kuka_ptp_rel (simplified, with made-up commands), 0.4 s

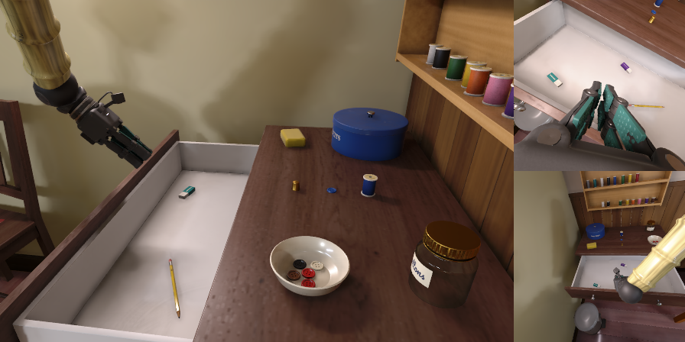R joints 135 12 37 124 74 63 137, 692 -98 903, 56 -35 -75, -52 -85 1, 7. Torso joints 550. Camera 436 -906 1260, 54 71 -45, 80 -61 0

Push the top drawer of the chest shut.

PTP_REL {A1 -1.94, A2 -11.10, A3 4.50, A4 2.60, A5 0.47, A6 9.63, A7 15.42}
GRIP(0.0)
